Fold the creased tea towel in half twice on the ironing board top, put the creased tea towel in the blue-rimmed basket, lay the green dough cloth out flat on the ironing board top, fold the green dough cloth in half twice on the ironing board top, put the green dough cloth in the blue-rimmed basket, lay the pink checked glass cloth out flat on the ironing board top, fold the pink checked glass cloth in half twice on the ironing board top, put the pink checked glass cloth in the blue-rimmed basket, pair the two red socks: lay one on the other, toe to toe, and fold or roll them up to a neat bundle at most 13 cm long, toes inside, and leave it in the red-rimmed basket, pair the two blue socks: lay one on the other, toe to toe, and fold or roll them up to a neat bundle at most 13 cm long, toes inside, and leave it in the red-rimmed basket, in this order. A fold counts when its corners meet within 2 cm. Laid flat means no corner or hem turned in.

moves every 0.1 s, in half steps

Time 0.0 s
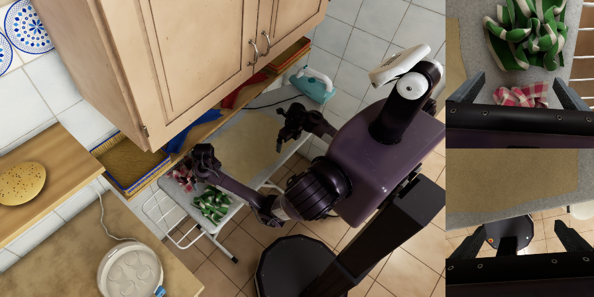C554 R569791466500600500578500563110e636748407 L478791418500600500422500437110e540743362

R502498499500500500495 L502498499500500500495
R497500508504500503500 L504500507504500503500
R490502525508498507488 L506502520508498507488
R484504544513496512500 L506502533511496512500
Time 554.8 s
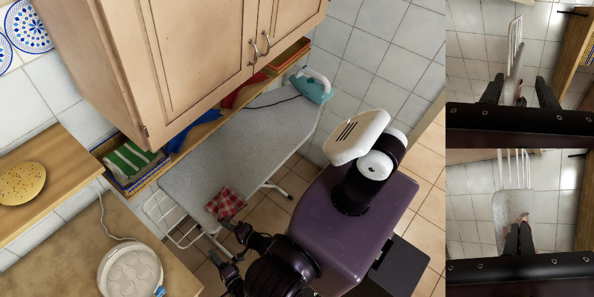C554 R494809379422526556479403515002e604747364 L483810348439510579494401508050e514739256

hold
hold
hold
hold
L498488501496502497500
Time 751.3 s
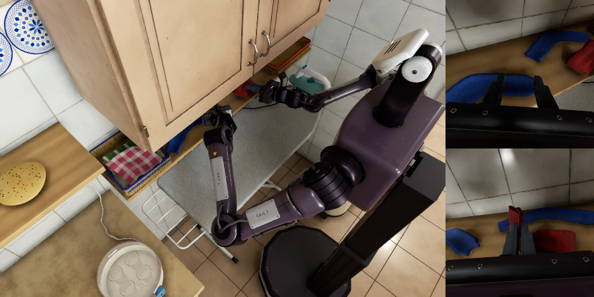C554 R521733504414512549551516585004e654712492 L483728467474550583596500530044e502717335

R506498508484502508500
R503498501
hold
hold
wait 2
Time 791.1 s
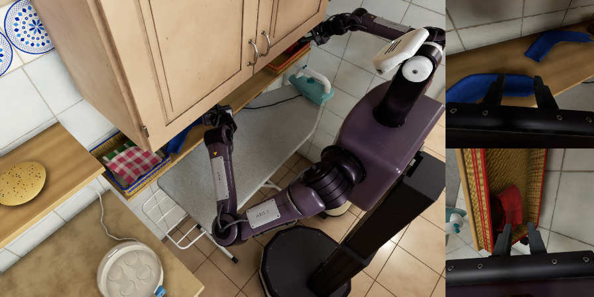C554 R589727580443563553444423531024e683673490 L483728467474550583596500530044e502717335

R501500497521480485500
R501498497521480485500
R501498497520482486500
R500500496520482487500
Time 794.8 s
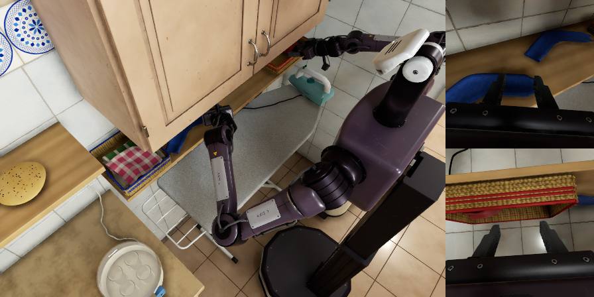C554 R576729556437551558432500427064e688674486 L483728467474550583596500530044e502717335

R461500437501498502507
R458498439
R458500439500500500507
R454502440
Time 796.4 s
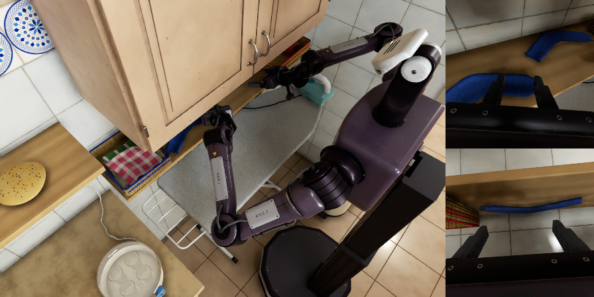C554 R533732514438553558432500427104e649676504 L483728467474550583595500530044e502717335

hold
hold
hold
R502498499
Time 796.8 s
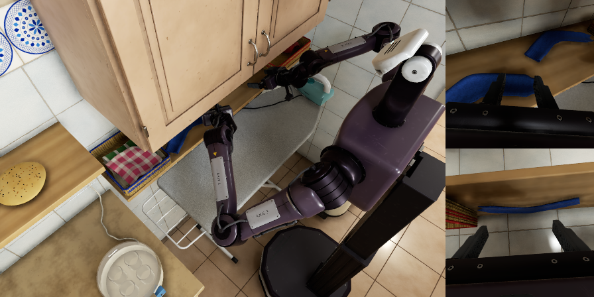C554 R532732514438553558432500427104e648676504 L483728467474550583596500530044e502717335

hold
R500498500
R503498501
hold
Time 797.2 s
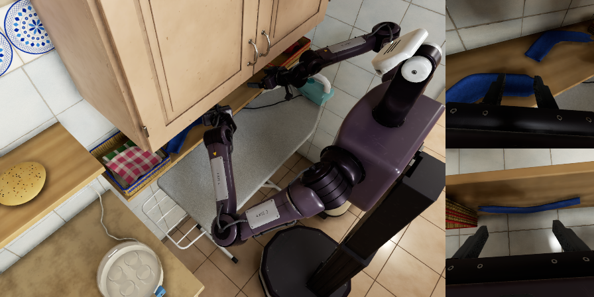C554 R532732514438553558432500427104e648676504 L483728467474550583596500530044e502717335

hold
hold
hold
R499500498e499520498
Re504538495
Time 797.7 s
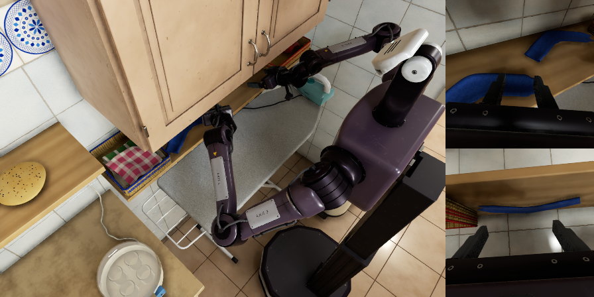C554 R532732514438553558432500427104e648678504 L483728467474550583596500530044e502717335

Re508544494
Re510546493
Re510544493
Re506542490
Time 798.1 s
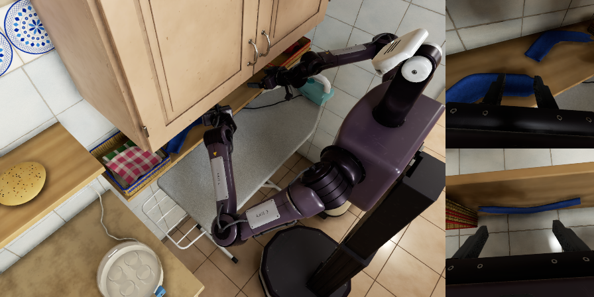C554 R532732514438553558432500427104e651687502 L483728467474550583596500530044e502717335

Re505544488
Re504546487
Re506546486
Re505546484
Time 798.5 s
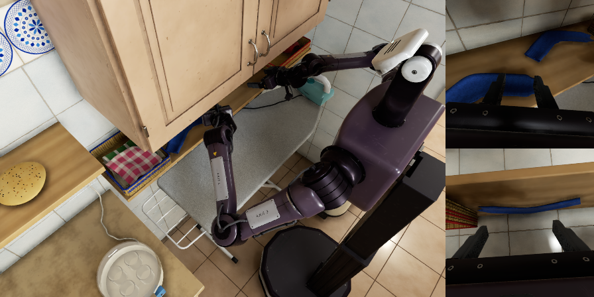C554 R532732514438553558432500427104e653697499 L483728467474550583596500530044e502717335

Re503548480
Re503550479
Re501550475
Re500550473
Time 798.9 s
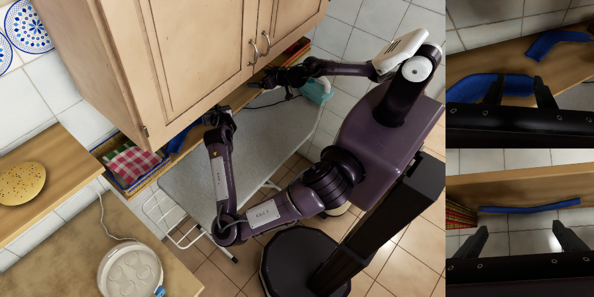C554 R532732514438553558432500427104e654708494 L483728467474550583596500530044e502717335

Re497548472
Re495544473
hold
hold
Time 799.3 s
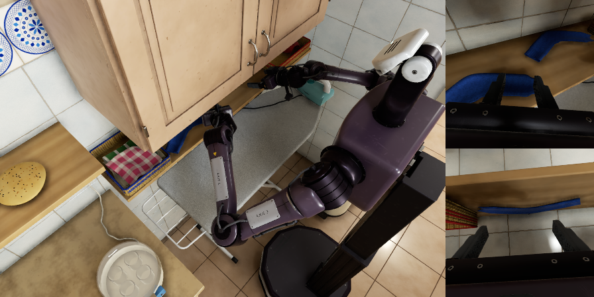C554 R532732514438553558432500427104e654716489 L483728467474550583596500530044e502717335

R502496499
hold
hold
R490498503
R476498510
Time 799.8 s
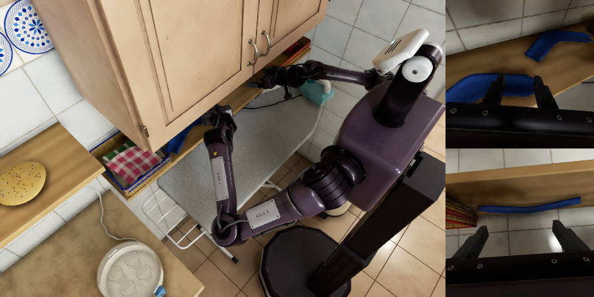C554 R531732515438553558432500427104e653716489 L483728467474550583596500530044e502717335

R463500516
R457502522499500498500
R455500523
R455500523
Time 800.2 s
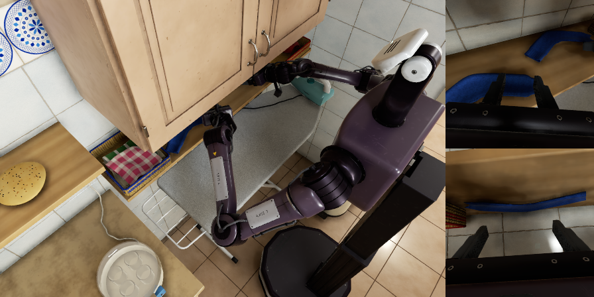C554 R520733520438554558432501427104e644717490 L483728467474550583596500530044e502717335

R458500524498500501500
R461502524
R461502524499498498500
R460504527498500496500e446500496
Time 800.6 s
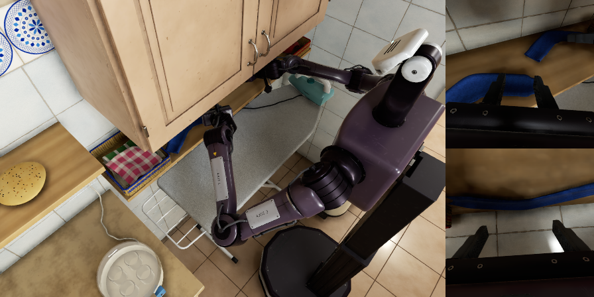C554 R511734526439555557432500426104e634716490 L483728467474550583595500530044e502717335

R458508528495500496500
R459512530495500496500
R463516528495500496500
R468520525495500494500
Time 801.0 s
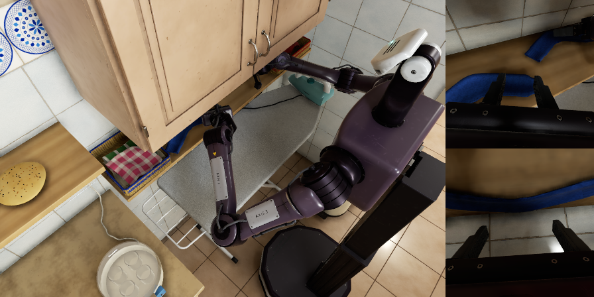C554 R501738533441560554432500427104e623715489 L483728467474550583595500530044e502717335

R475526522494500492500
R481534516492500493500
R489536510492500493500
R495530507495500494500
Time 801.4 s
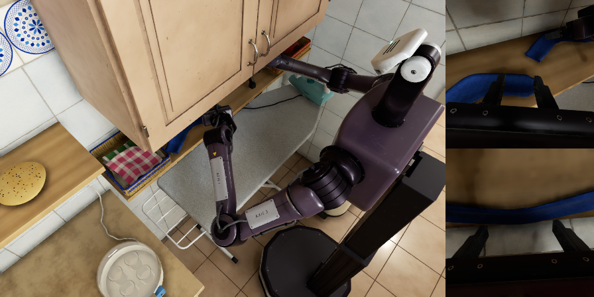C554 R497745537445566551432500427104e614713488 L483728467474550583596500530044e502717335

R499516503
hold
hold
hold
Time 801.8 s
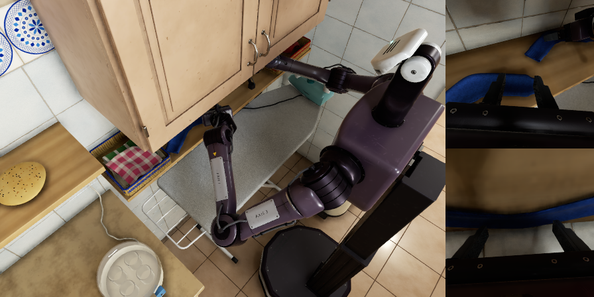C554 R497747537445567551432500426104e613713488 L483728466474550583596500530044e502717335

hold
hold
hold
R504498500
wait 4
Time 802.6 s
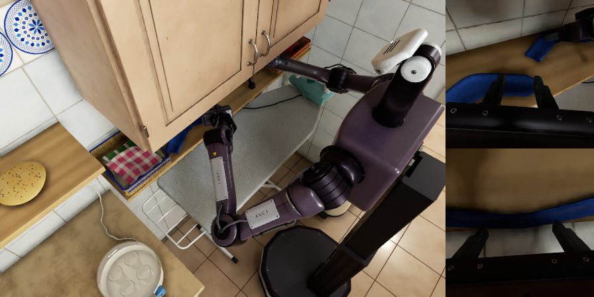C554 R497747537445567551432500427104e613713488 L483728466474550583596500530044e502717335

R504502498
R504504498
R504504498
R502502499
